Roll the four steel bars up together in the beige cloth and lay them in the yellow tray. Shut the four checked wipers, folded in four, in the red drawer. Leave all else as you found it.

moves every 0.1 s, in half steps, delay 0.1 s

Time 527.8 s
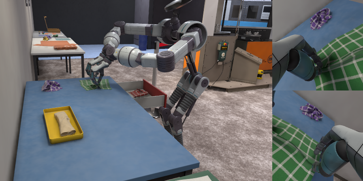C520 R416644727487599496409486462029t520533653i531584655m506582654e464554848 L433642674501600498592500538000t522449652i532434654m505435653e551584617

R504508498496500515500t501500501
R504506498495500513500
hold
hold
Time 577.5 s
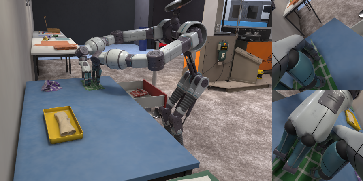C520 R409650694498600499536500407054t521521654i530595654m506595655e460570806 L427649700498600499536500407054t521479654i530405655m506404655e536586630

hold
hold
L499510498
Rt500500499 L499512498t501502500
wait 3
Rt500501500i500499500m500498500 Lt500499500i500502500m500502500
Rt500504500i500496500m500495500 Lt500496500i500505500m500505500
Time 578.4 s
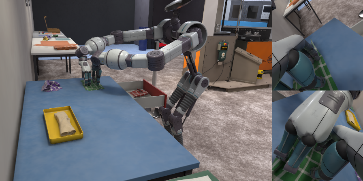C520 R409650694498600499536500407054t521521653i530595654m506595655e460571806 L427649700498600499536500407054t521479653i530405655m506405655e536586630

Rm500495500 Lt500495500m500505500
Ri500496500m500495500 Li500505500m500505500
Rt500504500i500496500m500495500 L500512500t500495500i500505500m500505500
Ri500496500m500495500 Li500505500m500505500
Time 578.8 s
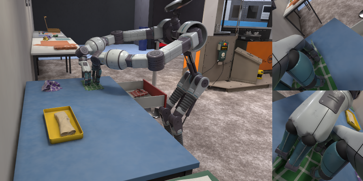C520 R409650694498600499536500407046t521523653i530590654m506589655e460571806 L427649700498600499536500407045t521476653i530410655m506411655e536586630

Rt500504500i500496500m500495500 Lt500495500i500506500m500505500
Rt501504500i500496500m500495500 Lt501495500i500506500m500505500
Rt501504500i500496500m500495500 Lt501495500i500506500m500505500
Rt501504500i500496500m500495500 Lt501495500i500506500m500505500
